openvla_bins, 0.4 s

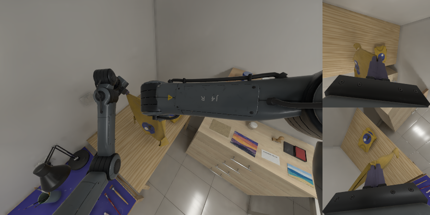R 7 30 559, 8 23 97, 30 92 -24, 3. L -214 -95 655, 9 14 99, 63 -78 5, 3. Base. Head 2 52. Camera 1027, 0 -62 -79

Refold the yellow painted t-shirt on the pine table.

129 128 127 123 116 76 10 127 126 129 128 128 128 9 128 128 128 128 128
